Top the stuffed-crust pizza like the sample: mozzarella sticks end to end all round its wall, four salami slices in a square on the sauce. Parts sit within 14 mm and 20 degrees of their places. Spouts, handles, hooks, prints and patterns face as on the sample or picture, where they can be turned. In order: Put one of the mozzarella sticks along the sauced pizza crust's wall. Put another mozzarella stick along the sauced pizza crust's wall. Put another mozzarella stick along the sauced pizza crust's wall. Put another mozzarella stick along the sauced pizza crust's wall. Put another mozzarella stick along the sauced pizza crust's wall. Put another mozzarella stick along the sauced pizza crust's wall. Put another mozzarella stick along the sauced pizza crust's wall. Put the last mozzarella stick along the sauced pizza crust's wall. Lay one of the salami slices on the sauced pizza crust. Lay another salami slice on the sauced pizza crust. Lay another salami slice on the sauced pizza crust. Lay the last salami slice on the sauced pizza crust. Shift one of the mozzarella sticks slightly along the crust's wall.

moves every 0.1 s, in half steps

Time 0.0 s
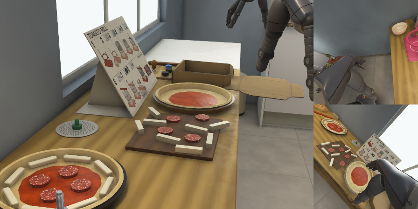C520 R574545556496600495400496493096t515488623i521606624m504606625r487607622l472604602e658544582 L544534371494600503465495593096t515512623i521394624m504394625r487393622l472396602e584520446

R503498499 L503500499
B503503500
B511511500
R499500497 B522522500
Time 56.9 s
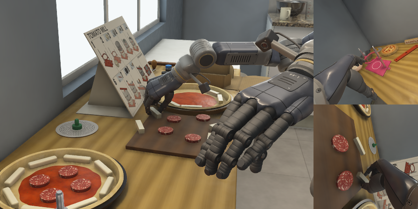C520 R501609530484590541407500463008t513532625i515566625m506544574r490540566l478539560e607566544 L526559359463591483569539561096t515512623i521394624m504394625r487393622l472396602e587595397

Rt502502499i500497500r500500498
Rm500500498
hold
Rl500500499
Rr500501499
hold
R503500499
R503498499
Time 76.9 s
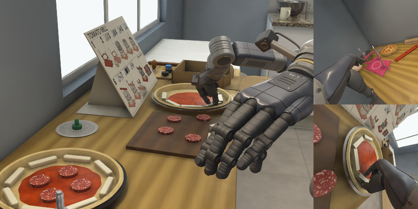C520 R549609550539590518442508581004t515534624i516560626m507544572r490540564l478539557e618575544 L526559359463591483569539561096t515512623i521394624m504394625r487393622l472396602e587595397

R497498505t500499500i499501500m500499501r500500501l501500501
Rt500496500i499504500m500500502r500500502l501500502
Rt500495500i499505500
hold
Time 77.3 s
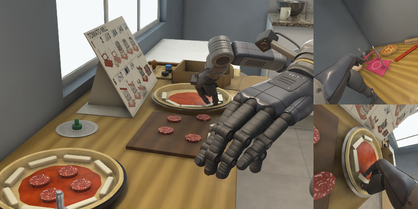C520 R548609550539590518442508581008t515530624i515563626m507544573r490540565l479539559e617575544 L526559359463591483569539561096t515512623i521394624m504394625r487393622l472396602e587595397

hold
R504472497i500501500
R502446492503496504500
R500438473513488511500
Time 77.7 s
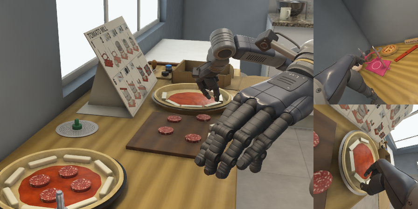C520 R548602549536591521440505580012t515528624i515565626m507544574r490540566l479539559e616573545 L526559359463591483569539561096t515512623i521394624m504394625r487393622l472396602e587595397

R500446453521482517500
R499462442521480521500e500500500
R497478441517478524500
R498490444514478527500
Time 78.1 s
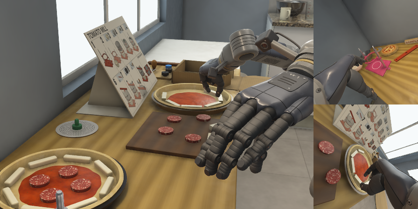C520 R547595537516591539429483569012t515528624i515565626m507544574r490540566l479539559e617574545 L526560358463591483569539561096t515512623i521394624m504394625r487393622l472396602e587595397

R501496447508478529500
R501498452503478530500
R502498454498478532500
R502500454492478530500e543518503
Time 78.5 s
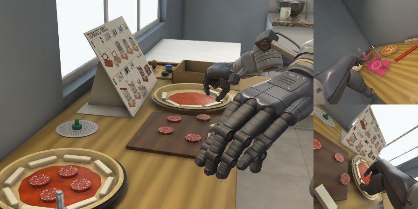C520 R545594527488591540425465556012t515528624i515565626m507544574r490540566l479539559e625579544 L526559359463591483569539561096t515512623i521394624m504394625r487393622l472396602e587595397

R501500456487478527500e545514504
R500500458483478525500e550516502
R499498460480478524500e550514502
R499500460475478519500e547510503
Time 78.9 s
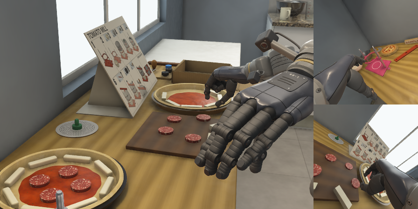C520 R544594517466591524423458549012t515528624i515565626m507544574r490540566l479539559e635582545 L526560359463591483569539561096t515512623i521394624m504394625r487393622l472396602e587595397

R499500462471478515500e545506504
R497500461469478509500
R497500461469478505500
R495500460470478499500
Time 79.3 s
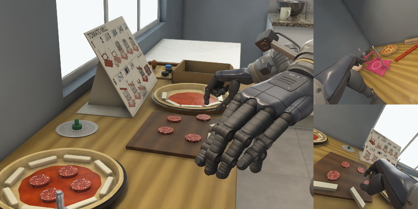C520 R543595508459591500419463546012t515528624i515565626m507544574r490540566l479539559e643583545 L526559359463591483569539561096t515512623i521394624m504394625r487393622l472396602e587595397

R494502457470478494500
R491504454472478489500e481484515
R490506451475476483500
R490510446476476480500
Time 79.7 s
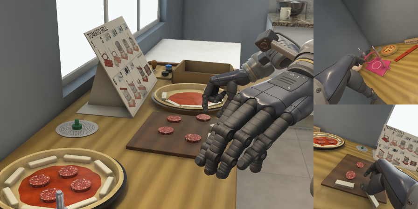C520 R541596496471591471408482535012t515528624i515565626m507544574r490540566l479539559e640580548 L526559359463591483569539561096t515512623i521394624m504394625r487393622l472396602e587595397

R490514442480478477500
R489518444486482478500
R490520451492486480500e447482499
R496514471496492489500
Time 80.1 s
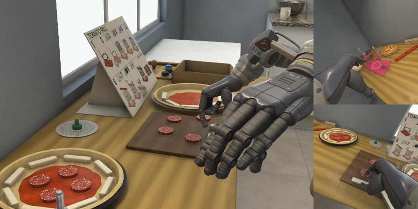C520 R539600484490591461403500524012t515528624i515565626m507544574r490540566l479539559e628576548 L526560359463591483569539561096t515512623i521394624m504394625r487393622l472396602e587595397

R500504491
hold
hold
hold
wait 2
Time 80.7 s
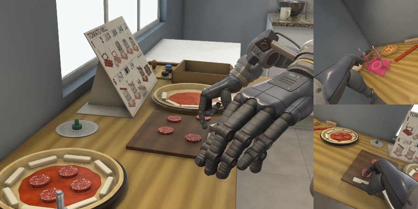C520 R539600484490591460403500524012t515528624i515565626m507544574r490540566l479539559e627576548 L526560359463591483569539561096t515512623i521394624m504394625r487393622l472396602e587595397

R503500499
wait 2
R502500501
hold
R501510498
R501530494
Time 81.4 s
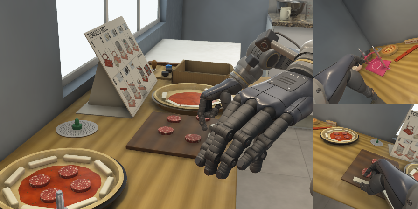C520 R539602483490591460403500524012t515528624i515565626m507544574r490540566l479539559e627576548 L526559359463591483569539561096t515512623i521394624m504394625r487393622l472396602e587595397

R500540491
R501534494
R501522498
hold
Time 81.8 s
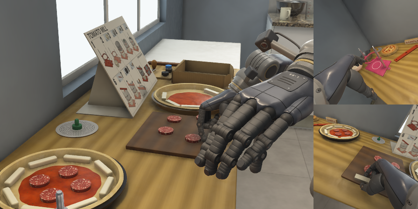C520 R539609482490591460403500524012t515528624i515565626m507544574r490540566l479539559e630580545 L526559359463591483569539561096t515512623i521394624m504394625r487393622l472396602e587595397

hold
hold
Rt500505500i500494500
hold
Ri501494500
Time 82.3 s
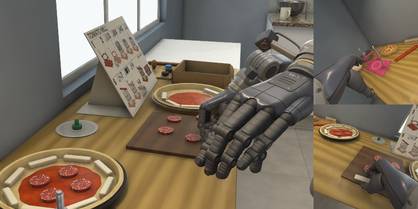C520 R539609482490591460403500524006t515531624i515560626m507544574r490540566l479539559e630580545 L526559359463591483569539561096t515512623i521394624m504394625r487393622l472396602e587595397

hold
Ri501496499
Rt500503500m500499499r500500499l500500499
Ri500496499m500499498r500500498
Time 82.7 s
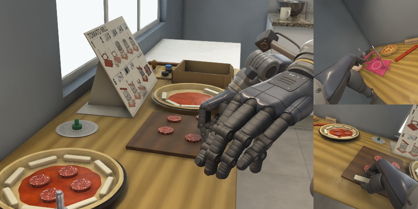C520 R539609482490591460403500524005t515531625i516559626m507544573r490540565l479539559e630580545 L526560359463591483569539561096t515512623i521394624m504394625r487393622l472396602e587595397

Rl500500498
Ri500496499
R502496501t501504499
R502482501e489488508
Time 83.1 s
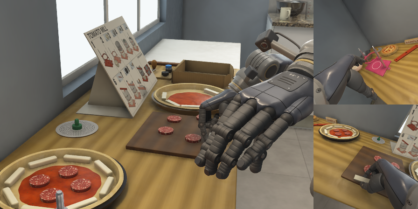C520 R539608482490591460403500524005t515532625i516559626m507543572r491540564l479539557e630580545 L526560359463591483569539561096t515512623i521394624m504394625r487393622l472396602e587595397

R502458501e481480515
R499444520500504500500
R494440550499508502500t500504499
R489452577499512502500
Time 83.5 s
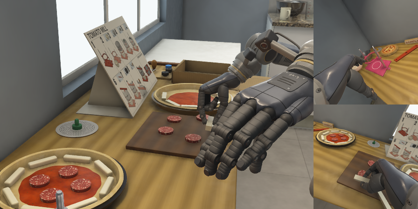C520 R538598487488591461404499527004t515532625i516559626m507543572r491540564l479539557e628575549 L526560358463591483569539561096t515512623i521394624m504394625r487393622l472396602e587595397

R487472596501516503500e527482526
R485488604501518503500e535488524
R485496606500518504500e534494517
R484500603500520504500e530496512
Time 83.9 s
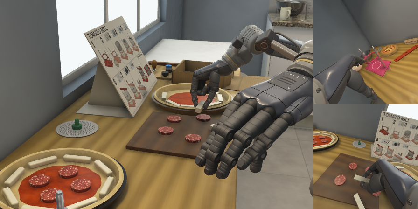C520 R533595512480591463409497541004t515532625i516559626m507543572r491540564l479539557e635573554 L526559359463591483569539561096t515512623i521394624m504394625r487393622l472396602e587595397

R484500603503522504500e523494511
R486498602503524504500e518494509
R486498602502524505500e514496507
R485500604502524505500e510494507
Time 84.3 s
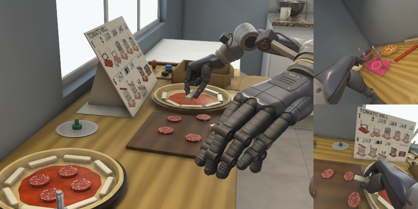C520 R529595535472590468417494556004t515532625i516559626m507543572r491540564l479539557e639572556 L526559359463591483569539561096t515512623i521394624m504394625r487393622l472396602e587595397

R484500601503524504500
R484498601503522504500
R484498601503522504500
R484500601503522504500e491484509
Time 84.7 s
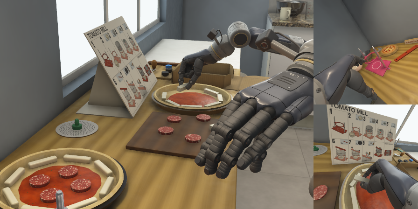C520 R525595558465590475428491569004t515532625i516559626m507543572r491540564l479539557e640570558 L526559359463591483569539561096t515512623i521394624m504394625r487393622l472396602e587595397

R483502600503520504500e486480511
R483508600504518502500e482482509
R484516597504516502500e480486506
R487520582504514502500e480488504
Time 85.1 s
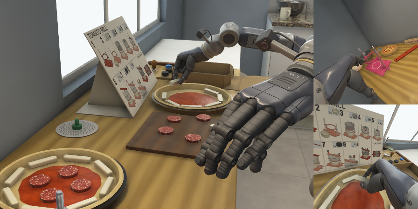C520 R521598580461590481438489578004t515532625i516559626m507543572r491540564l479539557e636566560 L526559359463591483569539561096t515512623i521394624m504394625r487393622l472396602e587595397

R492522563503510504500e484492501
R495516538501506503500
R499508515
hold
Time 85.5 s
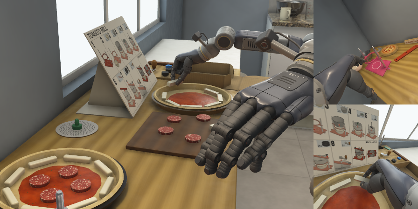C520 R520601588459590483441488580004t515532625i516559626m507543572r491540564l479539557e634565560 L526559359463591483569539561096t515512623i521394624m504394625r487393622l472396602e587595397

hold
hold
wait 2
R502496496
hold
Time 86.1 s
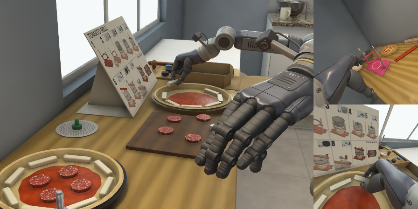C520 R520601587459590483441488580004t515532625i516559626m507543572r491540564l479539557e634565560 L526559359463591483569539561096t515512623i521394624m504394625r487393622l472396602e587595397

hold
hold
R496522503
R494544508
R496544505
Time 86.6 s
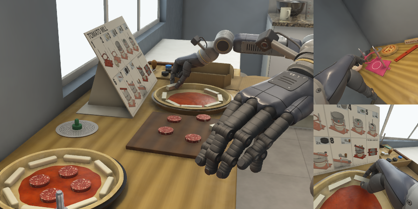C520 R519604588459590483441488580004t515532625i516559626m507543572r491540564l479539557e633566559 L526559359463591483569539561096t515512623i521394624m504394625r487393622l472396602e587595397

R499528502
R503514499
hold
hold
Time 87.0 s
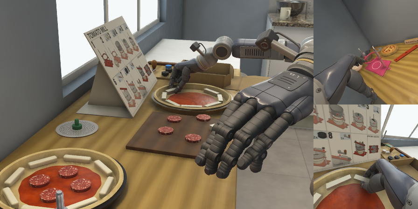C520 R519609588459590483441488580003t515533625i516559626m507543572r491540564l479539557e632567558 L526559359463591483569539561096t515512623i521394624m504394625r487393622l472396602e587595397

R501500498501500498500
hold
hold
hold
